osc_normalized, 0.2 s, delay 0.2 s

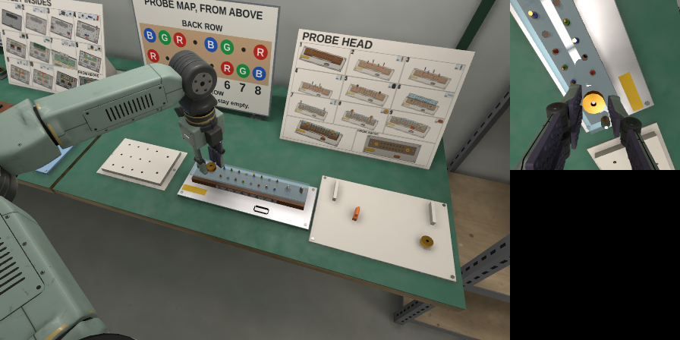R 693 129 76, 0 0 -100, -90 44 0, 30. Base. Camera 280 -122 621, 60 20 -77, 30 -95 -1

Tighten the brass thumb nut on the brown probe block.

[0.001, 0.000, -0.001, 0.002, 0.000, 0.602, 0.50, 0.000, 0.000, 0.000]
